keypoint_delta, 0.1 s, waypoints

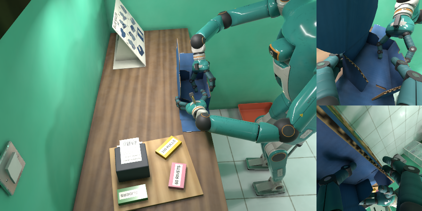R 174 873 1050, 9 84 -53, 82 -37 -44, 61, tips 0 -39 145, 12 39 147, -12 39 146. L 102 846 969, -15 24 96, 95 -23 21, 106, tips 0 61 145, 12 -60 147, -12 -64 146. Base. Camera 907, -4 68 73, 100 6 0

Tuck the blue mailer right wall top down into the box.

R499512500494505505511491491t500486501i500501500m500498500 L499501500485501497515500502t500500500i500500500m500510501 B500500500
